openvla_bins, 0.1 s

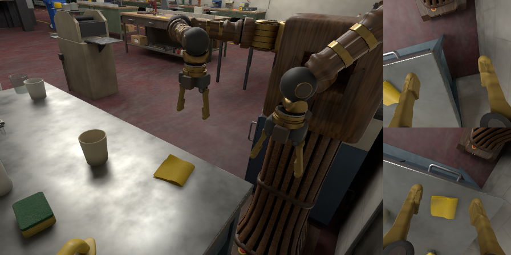R 4 -55 726, -4 85 52, 84 31 -44, 80. L 216 88 586, -4 85 52, 80 34 -49, 100. Camera 1335, 4 -85 -52

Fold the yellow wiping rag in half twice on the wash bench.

done
